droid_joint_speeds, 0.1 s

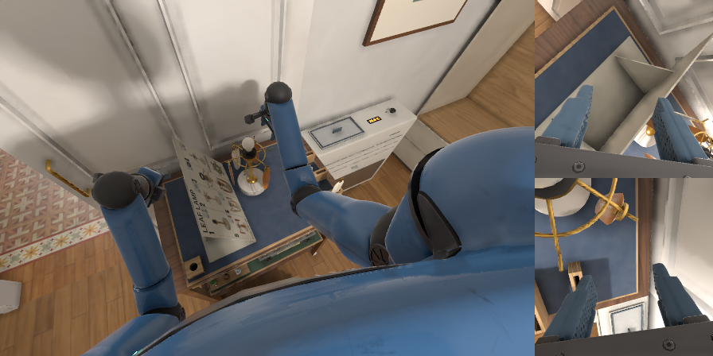R joints 7 31 92 0 -103 74, 655 -281 1146, 34 -3 -94, 93 17 33, 60. L joints -10 11 131 0 -109 -127, 524 136 1199, 54 -10 -84, 55 -71 44, 64. Torso joints 845. Base. Camera 95 -28 1757, 50 -22 -84, -40 -92 0

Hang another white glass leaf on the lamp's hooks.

[0.34, -0.55, 0.62, 0.14, 0.06, -1.89, 0.36, 0.00, 0.00, 0.00, 0.00, 0.00, 0.00, 0.32, 0.000, 0.000, 0.000, 0.00]
